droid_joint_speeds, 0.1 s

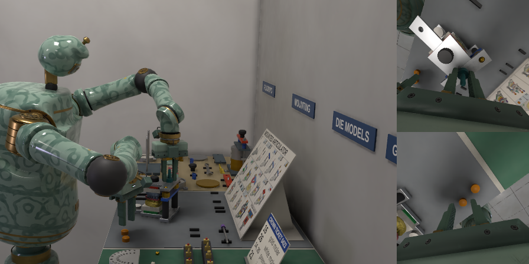R joints 87 46 -92 137 -138 109 87, 331 -157 903, 0 0 -100, -50 -87 0, 36. L joints 122 9 -113 94 -92 83 161, 457 0 987, 0 0 -100, 95 30 0, 23. Torso joints 294. Base. Camera 441 -1476 1426, 7 98 -19, 100 -7 3

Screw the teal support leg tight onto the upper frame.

[0.00, 0.00, 0.00, 0.00, 0.00, 0.00, 0.00, 0.68, 0.00, 0.00, 0.00, 0.01, 0.01, 0.00, -0.15, 0.88, 0.000, 0.000, 0.000, 0.00]
